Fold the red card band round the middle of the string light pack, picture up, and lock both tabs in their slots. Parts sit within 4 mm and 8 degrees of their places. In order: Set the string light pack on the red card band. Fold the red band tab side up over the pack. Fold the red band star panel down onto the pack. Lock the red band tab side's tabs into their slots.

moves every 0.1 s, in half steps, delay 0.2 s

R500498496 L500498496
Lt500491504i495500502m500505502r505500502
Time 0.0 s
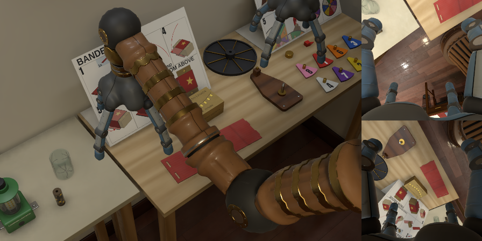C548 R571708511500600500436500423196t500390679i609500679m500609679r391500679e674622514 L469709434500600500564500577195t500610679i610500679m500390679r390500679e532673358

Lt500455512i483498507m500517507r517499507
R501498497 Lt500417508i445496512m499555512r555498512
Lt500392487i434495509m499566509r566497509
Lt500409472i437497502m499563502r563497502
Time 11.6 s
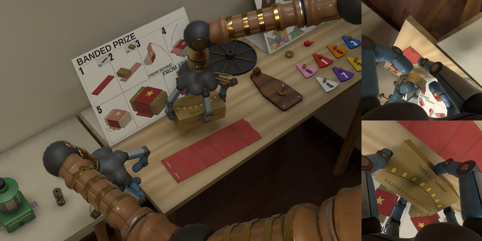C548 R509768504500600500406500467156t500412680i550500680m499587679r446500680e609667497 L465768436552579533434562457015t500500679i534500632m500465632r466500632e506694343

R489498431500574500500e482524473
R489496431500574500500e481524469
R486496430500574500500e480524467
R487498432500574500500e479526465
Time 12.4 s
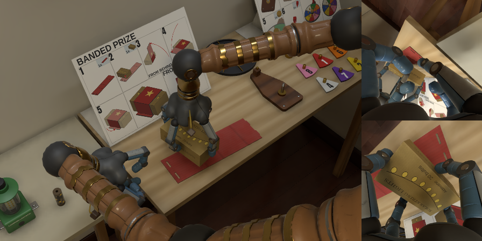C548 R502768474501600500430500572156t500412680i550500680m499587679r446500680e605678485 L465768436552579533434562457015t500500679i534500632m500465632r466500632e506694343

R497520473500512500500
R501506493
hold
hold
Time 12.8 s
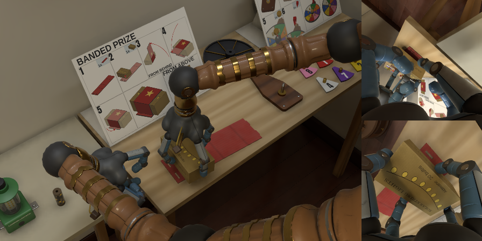C548 R500774466501600500446500584156t500412680i550500680m499587679r446500680e602683479 L465768436552579533434562457015t500500679i534500632m500465632r466500632e506693343

hold
hold
R499512498501498502500
R496526500
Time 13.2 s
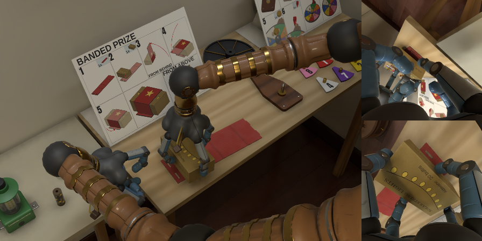C548 R500773466501600500446500584156t500412680i550500680m499587679r446500680e602683479 L465768436552579533434562457015t500500679i534500632m500465632r466500632e506693343

R499524498500498500500
R502514499
hold
hold
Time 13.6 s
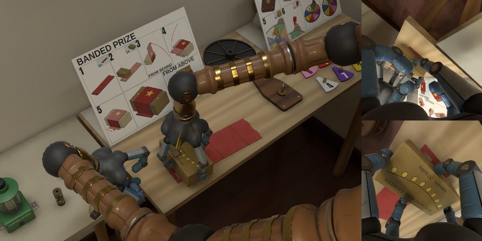C548 R499778466500600500444500583156t500412680i550500680m499587679r446500680e601683477 L465768436552579533434562457015t500500679i534500632m500465632r466500632e506693343

hold
Rt500488498i509500500m500507500r491500500 L502498499
Rt500484496m500508499
Rt500481495i509500500m500509499r490500500
R502500499t500491499i509500500m500507500
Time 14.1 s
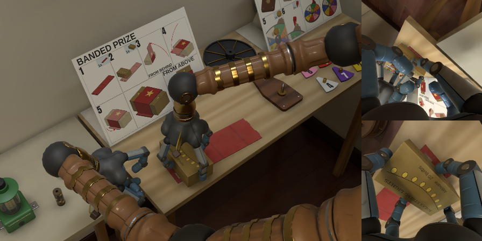C548 R499779466500600500445500583164t500407680i553500680m499590679r444500680e601684477 L465768436552579533434562457015t500500679i534500632m500465632r466500632e506693343

Rt500499501i505500499m500503500r498500499
Rt500503502i502500499r501500499
Rt500503501
Rt500503501
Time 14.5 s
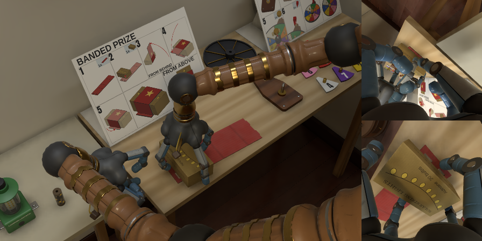C548 R499779466500600500444500583184t500395678i563500679m499598679r437500679e600684476 L465768436552579533434562457015t500500679i534500632m500465632r466500632e506693343

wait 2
R512462504t500501500
R525428509e525486535
R553430523504500505500e556496546
R581450538509500505500e587514542
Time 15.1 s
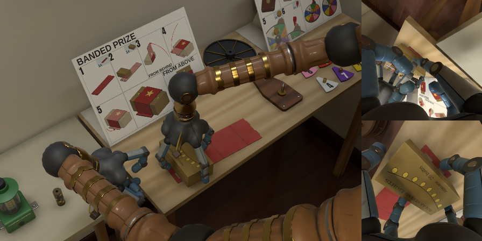C548 R500776466500600500444500583179t500398679i562500679m499597679r437500679e602684478 L465768436552579533434562457015t500500679i534500632m500465632r466500632e506693343

R597464546511502506500e605530528
R602474548514502507500e611528521 L504498500
R602476548514500507500e608506531 L527504513
R602476548513500505500e599468556 L556514531502500499500
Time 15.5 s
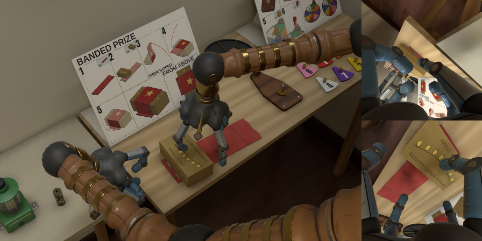C548 R515764473495600506445492583179t500399679i562500679m499597679r437500679e621687487 L465768436552579533434562457015t500500679i534500632m500465632r466500632e506694343

R606476551513502505500e602460557 L577524544503500497500
R612478555513502505500e614472535 L584524550503500497500
R597480546510502504500e600484517 L573518541
R555488523505500502500 L541508520502500499500
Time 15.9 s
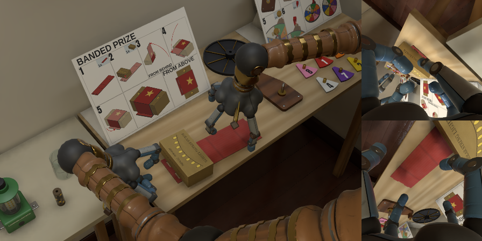C548 R536759484488598517446479582179t500399679i562500679m499597679r437500679e646684496 L475771442553578534435563457015t500500679i534500632m500465632r466500632e511697345

hold
hold
hold
hold
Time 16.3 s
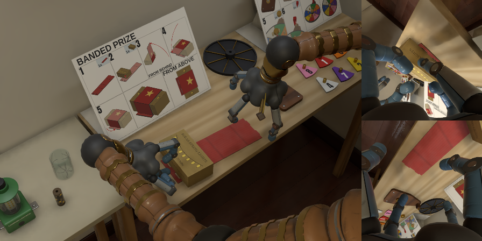C548 R549756491485597521447474581179t500399679i562500679m499597679r437500679e661682498 L485774448554577534435564458015t500500679i534500632m500465632r466500632e516700346

hold
L504494498
hold
hold
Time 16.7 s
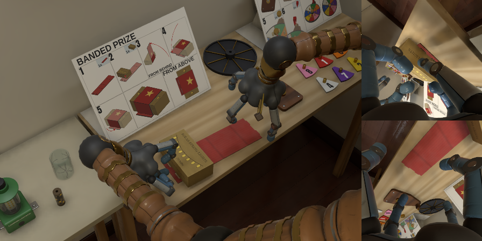C548 R549756491486597521447474581179t500399679i562500679m499597679r437500679e661682498 L484774448554577535436564458015t500500679i534500632m500465632r466500632e515700346

hold
Rt500503502i499500501m501498501r501500501
Rt500530509i494501505m500490505r511501503
Rt500563510i485503508m500463511r515502508
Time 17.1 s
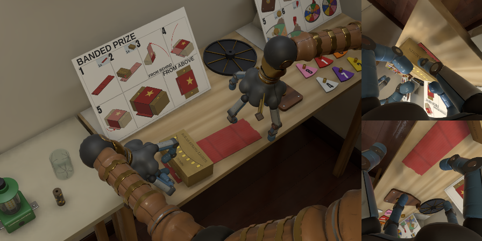C548 R549756491486597521447474581179t500399679i562500679m499597679r437500679e661682498 L485773448554577535436564458015t500500679i534500632m500465632r466500632e515700346

Rt500591498i477504509m499445510r522503509
Rt500599472i475504506m499447506r523503507
Rt500569469m500467500
Rt500531481m500490500r511501500
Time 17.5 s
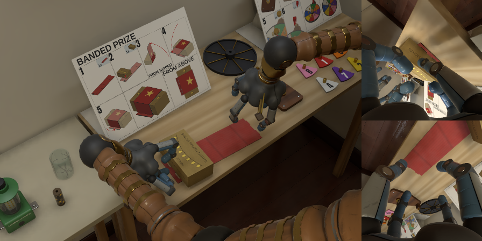C548 R549756491486597521447474581115t500444690i555502686m500578687r447501685e661682499 L485773448554577535436564458015t500500679i534500632m500465632r466500632e515700346

Rt500505497i495500499m500499500
Rt500493506i487499491m500496494r513499491
Rt500491507i493497477m501490475r510498476
Rt500486509i501496454m501494453r499497454
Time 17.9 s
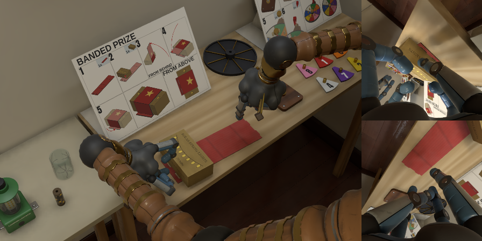C548 R549756491486597521447474581000t500525663i533505690m499539691r466503690e661682499 L485773448554577535436564458015t500500679i534500632m500465632r466500632e515700346

Rt500480512i512496452m501504451r488498454
Rt500478514i511498471m500499465r485499468
Rt500487507i508499491m500502482r495499486
Ri504500496m500503494r495499496
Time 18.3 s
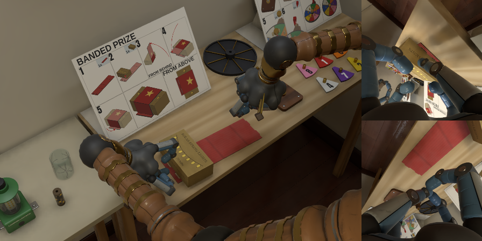C548 R549756491486597521447474581000t500513671i525501645m500531651r475501646e661682499 L485773448554577535436564458015t500500679i534500632m500465632r466500632e515700346

hold
R509510501503500501500i502500497r497500500 L510508502501500497500
R528542510509500507500 L530534514504500494500
R546568516515500511500e554518478 L539552521506500493500
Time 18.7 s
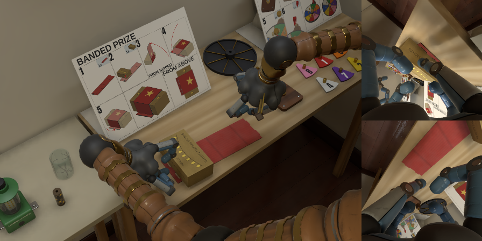C548 R549756491486597521447474581015t500500678i533500633m500534632r467500632e661682498 L485773448554577535436564458015t500500679i534500632m500465632r466500632e515700346

R551576518518500512500e557516476 L528548514
R546572516517500510500e546516476 L510536504502500499500
R532564508511500506500e528518478 L501528497
R519556503505500502500e512516482 L500520496
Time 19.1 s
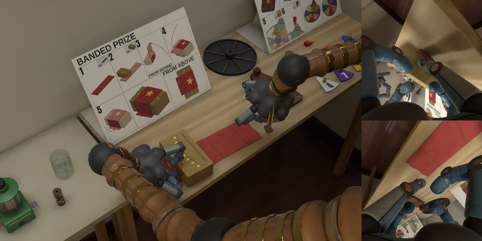C548 R556769494480593531449463578015t500500678i534500632m500535632r466500632e671685494 L491783451557573537438568460015t500500679i534500632m500465632r466500632e517699351

R508546499e499514487 L500510496
R504538498e494512492
R502528499e492510492 Lt500507504
R501518497e493506494 Lt500508505
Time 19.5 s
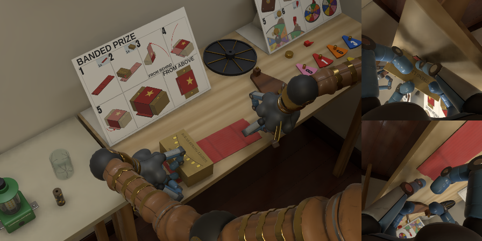C548 R561782496477591535450458576015t500500678i534500632m500535632r466500632e675688490 L490787451557573537439568461009t500494675i534500632m500465632r466500632e516698353

Re495502498 Lt500509506
R500504500t500497502 Lt500511506
hold
Lt500514507
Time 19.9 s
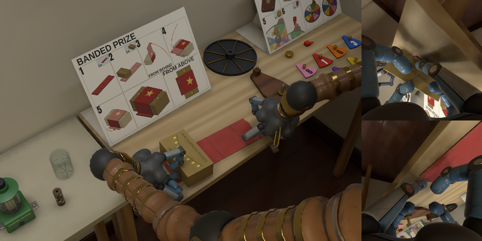C548 R561786496477591535450458576012t500504676i534500632m500535632r466500632e675690489 L491786451557573537438568461009t500494675i534500632m500465632r466500632e516698353

R497500499t500494504
R494496496t500493504 Lt500515508
R492496492t500492505 Lt500516508
R492496492t500492504 Lt500517508
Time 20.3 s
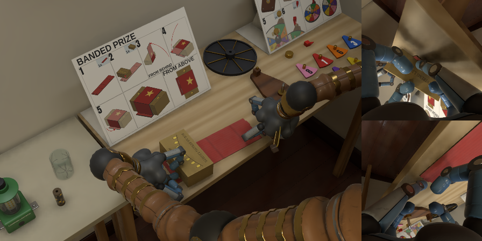C548 R561786496477591536450458576011t500504676i534500632m500535632r466500632e674690489 L491786452557573537439568461010t500495676i534500632m500465632r466500632e516698353

R495496493499500503500t500491504 Lt500518509
R498492494493500509500t500492504 Lt500518509
R498488496488500518500t500493504 Lt500518509
R501488497484500524500 L503508497t500520509
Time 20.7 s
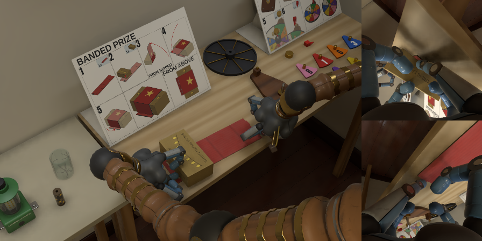C548 R560785496477591536451458576014t500501678i534500632m500535632r466500632e674690489 L491786452557573537439568461011t500496676i534500632m500465632r466500632e516698353

R502486495480500530500t500495502
R500482496476498536500t500496502e570482492 Lt500521510
R498476496476498540500e569476495 Lt500519509
R498468494476500540500t500498501 Lt500519509
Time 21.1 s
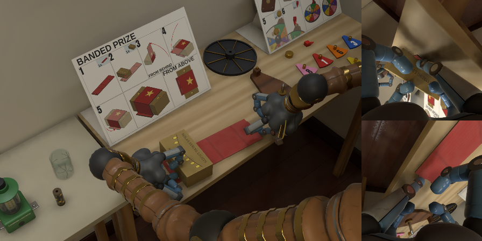C548 R561783496462589526458459581020t500496681i534500632m500535632r466500632e686688487 L490786452557573537439568461012t500497676i534500632m500465632r466500632e516698353

R492458492475500539500 Lt500521510
R484448487473498535500 Lt500520510
R481450486479496528500t500497501 Lt500521510
R486472488489496515500 Lt500522510
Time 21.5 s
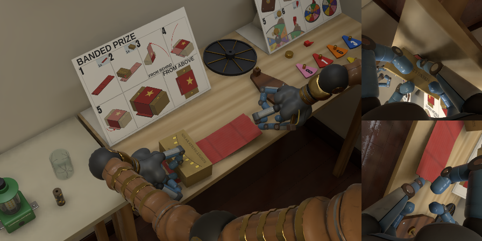C548 R560777495438578511469464588018t500498680i534500632m500535632r466500632e700683486 L490786451557573537439568461013t500498677i534500632m500465632r466500632e516698353

R492490490496498506500t500497501
R493498494t500497501
Lt500524510
R493494494497498503500
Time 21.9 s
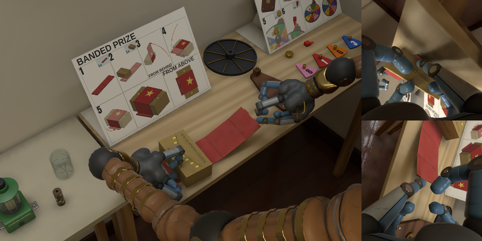C548 R558770494429570503472469591015t500500679i534500632m500535632r466500632e703678489 L490785451557573537439568461013t500498678i534500632m500465632r466500632e516698353

R482470488490496508500t500497502 Lt500525510
R471444482485496515500
R459434474486496514500t500497502 Lt500524510
R451436466491498510500t500495503 Lt500522510
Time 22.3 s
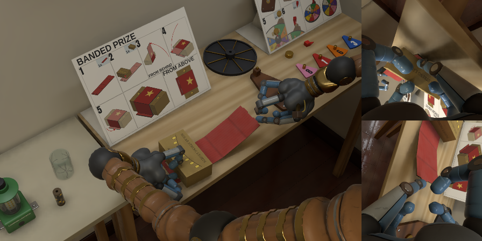C548 R557767493427568500472471591014t500501677i534500632m500535632r466500632e702675491 L490785452557573537439568461014t500498677i534500632m500465632r466500632e516698353

R443442463e474516500 Lt500523511
R439448458 Lt500523511
R431452453502500499500 Lt500521510
R423458450504500494500 Lt500525510
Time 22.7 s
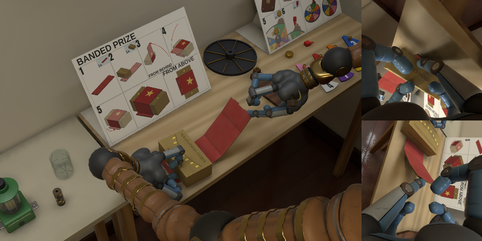C548 R547754487422563494473475593017t500498680i534500632m500535632r466500632e699674494 L490785452557573537439568461014t500499677i534500632m500465632r466500632e516698353

R416460444506500493500t500500499e417550493
R415466442506500493500t500501500 L507510495501500502500
R421474446506500493500t500501500 L510500487512502508500t500522510
R429482449506500493500 L513488479523502514500t500523511
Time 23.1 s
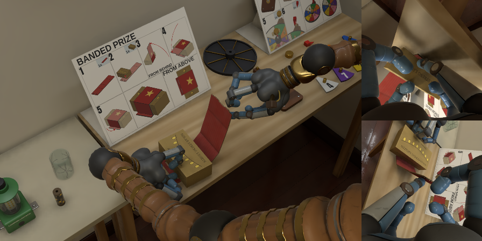C548 R533746478424565495472475593018t500497680i534500632m500535632r466500632e686684492 L490785452557573537439568461013t500498677i534500632m500465632r466500632e516698353

R431490449506502493500t500499500e410528488 L514482472535502511500t500518509
R430498447507502495500 L516484470546504502500t500517507
R437508453507498497500t500499500 L512492476542504496500t500515505
R450518464509492501500t500501500 L505498487522500495500t500508502
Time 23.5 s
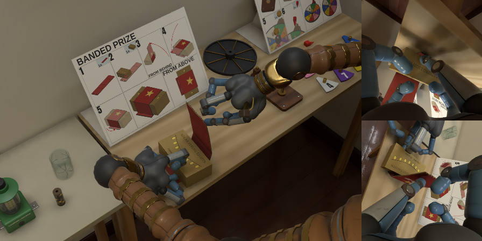C548 R514741466428570497470473591016t500499680i534500632m500535632r466500632e667691490 L491782449552570548433569473025t500510683i534500632m500465632r466500632e524707341

R466530475508490503500 L503500497506500498500t500506502
R476542480509490505500t500501499e472504494 Lt500502501
R482550484510488504500t500498500e479504496 L504500498t500500501
R488556488510488504500t500498500e484506494
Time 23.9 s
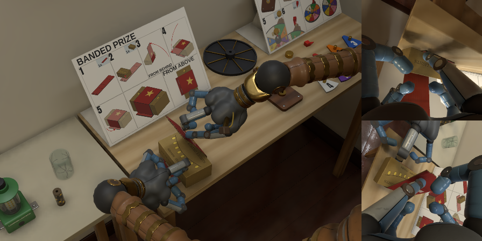C548 R503745458429571498466468588015t500500679i534500632m500535632r466500632e653694486 L493780447554559560434574487032t500517686i534500632m500465632r466500632e529710337

R495552489508488503500t500498501 Lt500496498
R500544494508490503500t500500501 Lt500492497
R504534498508492503500t500501500 L499496492t500489496
R504524500t500498501 L492492482t500490496
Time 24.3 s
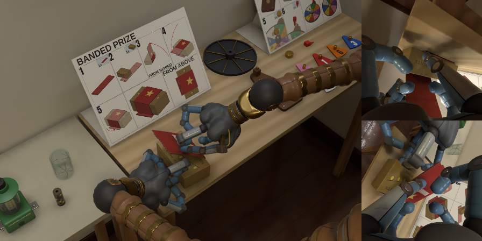C548 R499756455428569496459461582015t500501678i534500632m500535632r466500632e650695485 L493781447554559560434574487031t500516686i534500632m500465632r466500632e529710337

R504518500 L480478467498500501500t500492496
R504516498t500496502 L466458449496500500500t500496498
R504512498 L457434444490500502500t500497498
R503508501t500497502 L458414452479498502500
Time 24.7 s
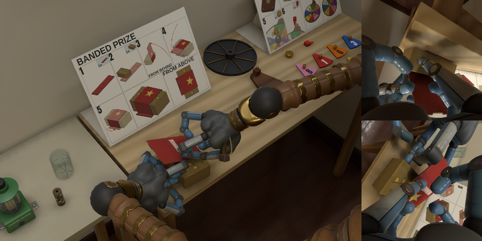C548 R500762455427568496457457579013t500502677i534500632m500535632r466500632e651696484 L491780444554559560434574487020t500505681i534500632m500465632r466500632e529711335

R503506501t500497502 L469410483471498503500
Rt500497502 L484418524467500505500
L503448564467500505500
L521490591471500503500
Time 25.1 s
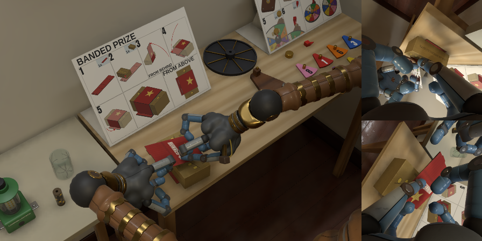C548 R500765455427568496457458579015t500500679i534500632m500535632r466500632e651697483 L482763434551568552433570475015t500500679i534500632m500465632r466500632e527710331

R520498516509496501500 L521522587477498503500
R551494544525490503500e545478525 L507534558479496502500
R572498568540482507500e567468535 L497534529483496505500
R572508574552472511500t500501499e568464534 L495530513489498511500
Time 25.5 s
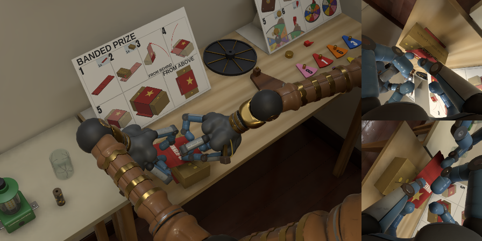C548 R500765455427568496456457579016t500499679i534500632m500535632r466500632e652697484 L483758448550578537431562462015t500500679i534500632m500465632r466500632e517701345

R556528566550464512500t500502499e543458541 L498528505494500511500
R531550548535456511500e499448550 L500522500496500510500
R510548528520462507500 L499518498497500508500
R501522513 L499510498
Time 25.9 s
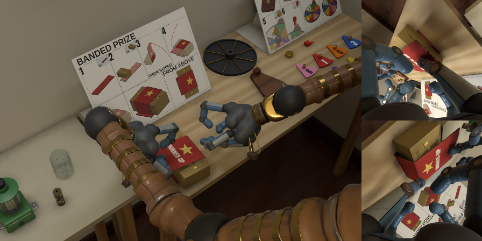C548 R515767472421562505448430548016t500499679i534500632m500535632r466500632e666689491 L482767454545585528429553454015t500500678i534500632m500465632r466500632e514697351

R500504500502496499500
hold
Lt500501501
hold
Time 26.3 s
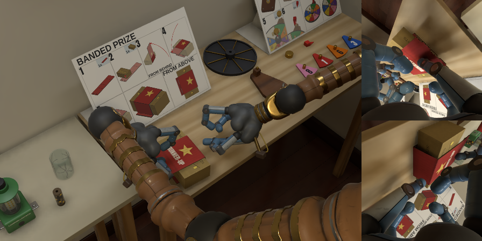C548 R516774476419559497443424532015t500500679i534500632m500535632r465500632e664684496 L482769455542587527427550453015t500500678i534500632m500465632r466500632e514697352

hold
R497500497 L499500498
Lt500502501
L501500497
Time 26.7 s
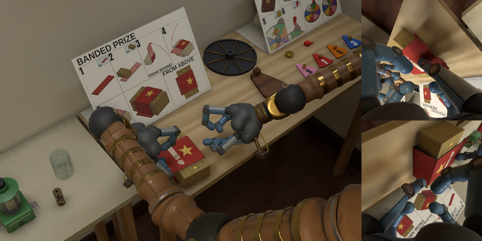C548 R516773476419559497443424532015t500500679i534500632m500535632r465500632e664684497 L482769454542587527427550453015t500500679i534500632m500465632r466500632e514697351

hold
hold
R497518493505486502500 L502512495497498503500
R494536490512472504500 L503526492496498506500
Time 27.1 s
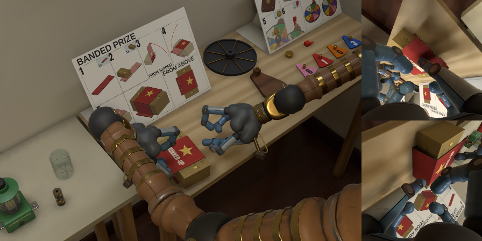C548 R516774476420559497443424532015t500500679i534500632m500535632r465500632e664684496 L482769454542587527427550453015t500500679i534500632m500465632r466500632e514697352

R491538493515468505500 L504534494495500509500
R491530495513470505500 L505538496492500512500t500505502
R493518494508482503500 L507540497492500512500t500506503e501498508
R496508495 L511538500492500512500t500509504
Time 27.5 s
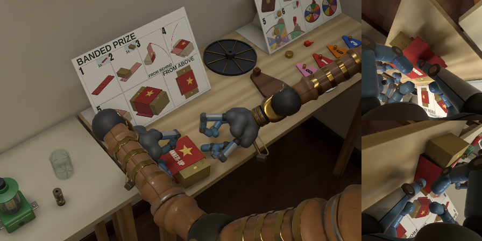C548 R514780474419558488441421517015t500500679i534500632m500535632r465500632e657682498 L482773454539589525426546451009t500494676i534500632m500465632r466500632e515698352

L512528502t500506503
Rt500499500 L512518504
L507510501t500503502
Lt500503502
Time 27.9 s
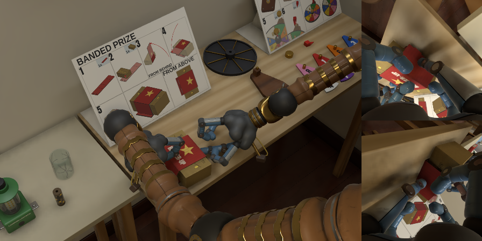C548 R513782474419557483441420509014t500501679i534500632m500535632r465500632e654681499 L483781454532593520423538449017t500502679i534500632m500465632r466500632e516698353

Lt500502501
Lt500499500
Rt500499501 L503498497t500497499
L506494500t500496498
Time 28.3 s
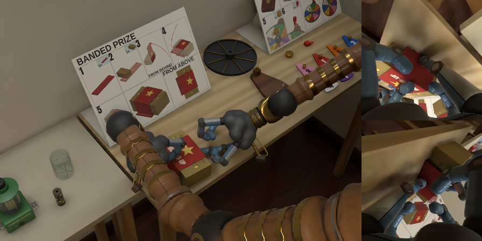C548 R513782473420557484441420509015t500500678i534500632m500535632r465500632e654681499 L483782455532593520423538449020t500505681i534500632m500465632r466500632e517698353

L510490502t500497498
L510488502
L510490504t500496498
L510496504499500503500t500495497
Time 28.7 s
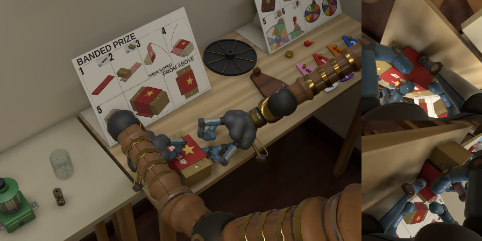C548 R513782473420557484441420509015t500500679i534500632m500535632r465500632e654681499 L484781455531593520423537449019t500504681i534500632m500465632r466500632e517699353

L510502504t500494497
L512506502499500503500t500494497
L510510502497502503500
Rt500498500 L510510502t500496498
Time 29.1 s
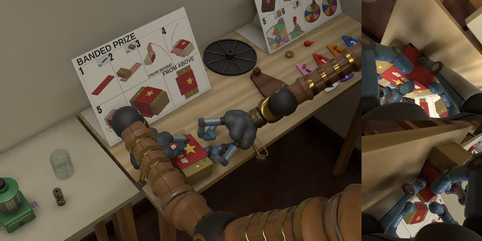C548 R513782473420557484441420509015t500500679i534500632m500535632r465500632e654681499 L486781456530593520422536449017t500502680i534500632m500465632r466500632e518699353

L507508501
L507504501
Rt500500501 L510504502t500499499
Rt500498502 L512504502
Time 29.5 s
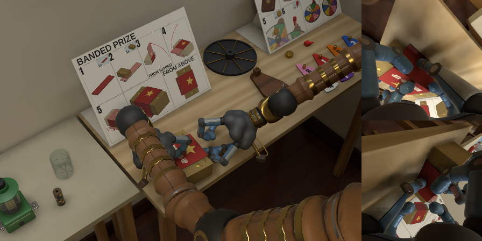C548 R513782473420557484441420509016t500499678i534500632m500535632r465500632e654681499 L487783457529594518421534449013t500498678i534500632m500465632r466500632e518699354

Rt500500501 L512504502t500499499
Rt500499500 L510508502
L507512501t500499500
hold
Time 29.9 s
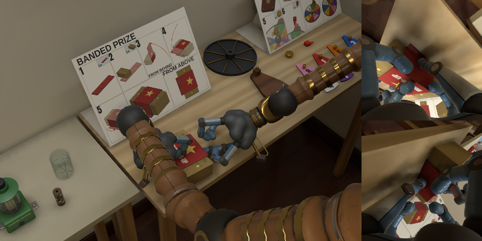C548 R514782474420557484441420509015t500500679i534500632m500535632r465500632e654681499 L487783457529594518421534449015t500500678i534500632m500465632r466500632e519699354

hold
Rt500499501 Lt500497499
hold
R501494497 L505500496t500498499m499501500
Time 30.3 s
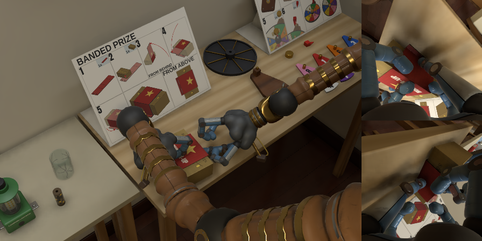C548 R514782474420557484441420509016t500500678i534500632m500535632r465500632e654681499 L487784457529594518421534449016t500501679i534500632m500465632r466500632e519699355

R518476508 L490480487t500495497
R539452521 L470456476
R555436529t500501499 L454436467t500501500
R563430526 L450430464m501500500
